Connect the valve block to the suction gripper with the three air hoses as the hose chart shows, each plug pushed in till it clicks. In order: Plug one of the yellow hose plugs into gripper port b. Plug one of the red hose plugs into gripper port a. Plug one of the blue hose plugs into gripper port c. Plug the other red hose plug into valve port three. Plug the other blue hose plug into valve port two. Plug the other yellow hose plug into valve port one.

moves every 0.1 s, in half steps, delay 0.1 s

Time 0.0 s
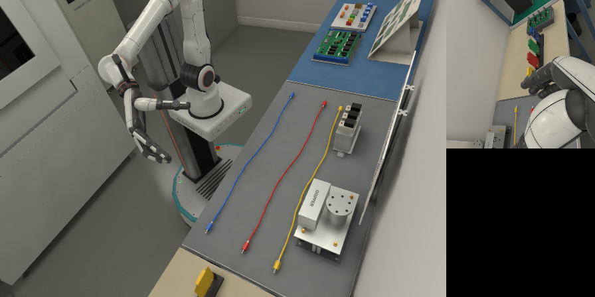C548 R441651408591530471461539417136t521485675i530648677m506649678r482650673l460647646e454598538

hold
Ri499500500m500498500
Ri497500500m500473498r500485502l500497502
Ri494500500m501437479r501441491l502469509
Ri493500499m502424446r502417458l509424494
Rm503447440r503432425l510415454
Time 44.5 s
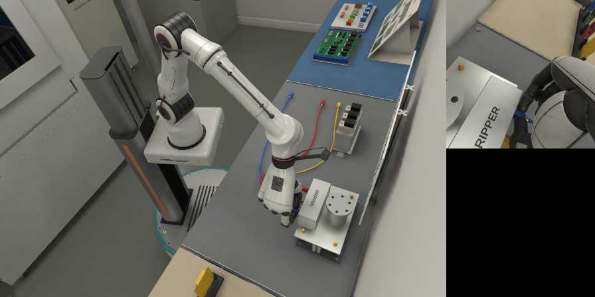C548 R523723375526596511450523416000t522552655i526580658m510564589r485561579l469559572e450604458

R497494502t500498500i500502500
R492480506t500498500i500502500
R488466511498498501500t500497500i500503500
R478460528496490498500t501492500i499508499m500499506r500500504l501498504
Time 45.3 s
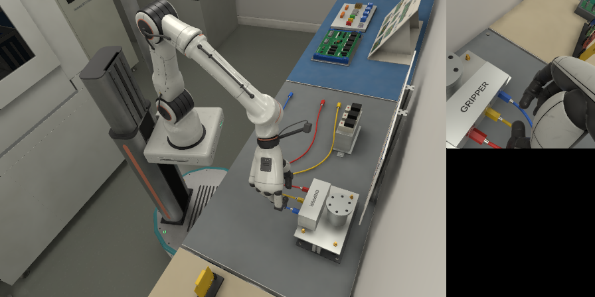C548 R518714390529595507469517406012t524543655i525590657m509563598r485558588l469556579e436598470

R532502631484456491500m500498505r500500503l501500502
R542508627487458492500m500500503r500500503l501500502
R545510622490460492500m500500502l501500502
R548512622494460495500r500500502l501500502
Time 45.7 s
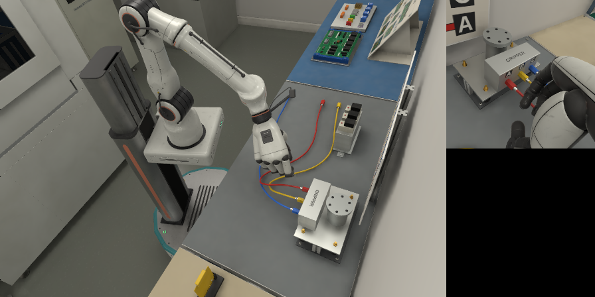C548 R526715418534594504501504400012t524543655i525590656m509562604r486558592l469556582e422596482

R553512622495458496500i500499500
R554514621495458496500l501499501
R555516618496460498500
R559516617496460501500
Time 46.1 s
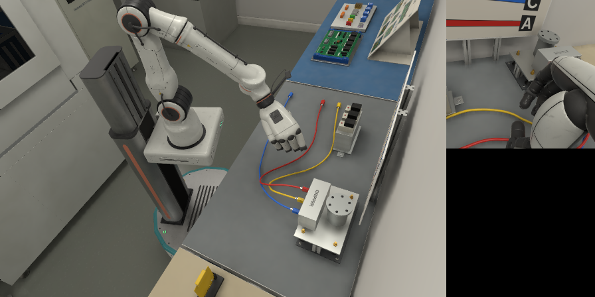C548 R538718449533594509535496406011t524543655i525590656m509561605r486557594l470555584e421596481

R561516616496460501500
R562518618495458503500
R563520615495458506500
R565520615495458506500
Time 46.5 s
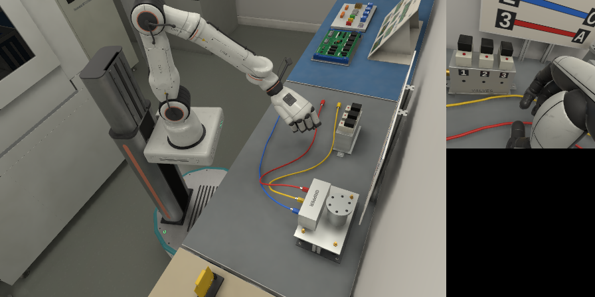C548 R551722475526596512562493422011t524543655i525590656m509561605r486557594l470555584e432597482

R565522615496458508500
R566526613494456512500
R562528603492456513500
R551528581494462512500
